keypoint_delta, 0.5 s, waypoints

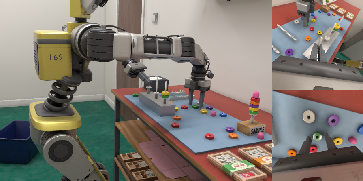R 296 358 1183, 0 100 -1, 73 -1 -69, 44. L 70 273 1249, 66 53 -53, -62 0 -78, 4. Base. Camera 386, 1 25 97, 100 -4 0

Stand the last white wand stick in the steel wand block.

R500506500513500487484501514 L501505500474501469524501532 B500500500
